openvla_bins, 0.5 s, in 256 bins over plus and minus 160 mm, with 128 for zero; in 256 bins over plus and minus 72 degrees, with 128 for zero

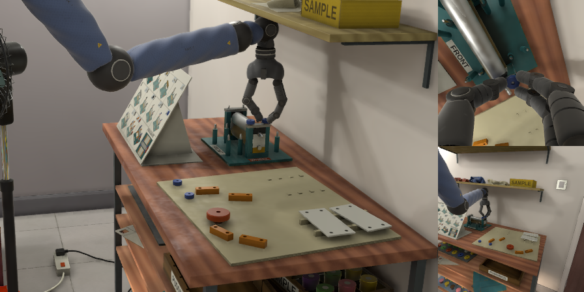R 140 -93 2168, 1 96 29, 98 4 -18, 13, tips 0 -18 176, 15 18 177, -15 17 177. Base. Camera 1464, 4 -95 -30

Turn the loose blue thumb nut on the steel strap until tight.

130 127 130 125 223 157 0 128 129 128 128 127 127 128 128 128 128 128 128
